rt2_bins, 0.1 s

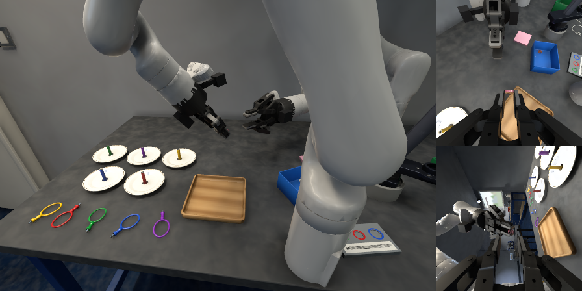R 341 151 173, 26 97 -1, 0 -1 -100, 30. L 352 273 181, -22 -59 -78, -95 30 4, 15. Camera 21 623 418, 60 -62 -51, -73 -69 -2

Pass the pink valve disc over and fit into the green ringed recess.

0 128 123 128 128 128 128 166 122 126 126 141 130 121 226
